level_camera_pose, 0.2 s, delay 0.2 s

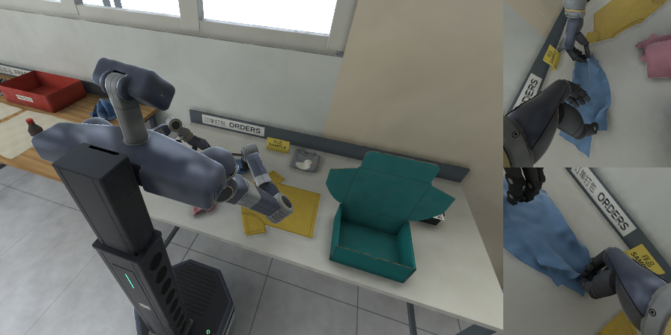R -3 909 1022, 0 100 2, -4 -2 100, 1, tips 16 39 123, 21 54 124, 4 57 124, -13 52 121, -28 54 109. L -228 879 1055, 3 100 -1, -100 3 -7, 48, tips 15 -15 124, 21 -78 125, 4 -78 125, -12 -79 122, -28 -81 109. Base. Camera 923, 2 66 75, 100 -4 0
R499727505500600502496498600001t500500500i500500500m500500500r500500500l500500500 L443720514503600499400503493048t500500500i500500500m500500500r500500500l500500500 B500500500

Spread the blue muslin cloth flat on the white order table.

R499728505500600502496498600000t500503499i500497499r500501500l500501500 L443718514504600499400504499048
